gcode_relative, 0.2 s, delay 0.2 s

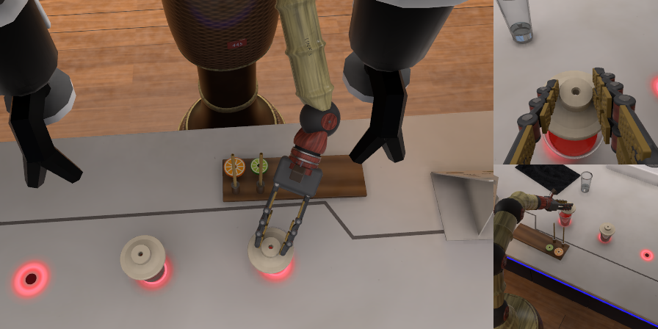R 862 -93 1099, 63 -54 -56, -59 -80 10, 42. Camera 1152 -217 2049, -45 11 -89, 27 96 -2

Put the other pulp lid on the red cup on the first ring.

G91 G1 X-2.5 Y1.5 Z-3.1 A0.0 B0.0 C0.0 S38.4
